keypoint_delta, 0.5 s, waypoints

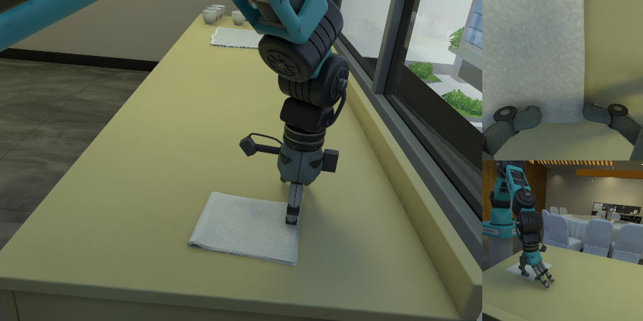R 113 383 599, 1 100 7, 16 -7 99, 31, tips 0 -24 107, 19 82 112, 0 22 109, -19 82 112. Camera 385, 4 45 89, 100 -8 0

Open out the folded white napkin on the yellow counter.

R499501495503500512500499497t500502501i500503497m500494499r500503497
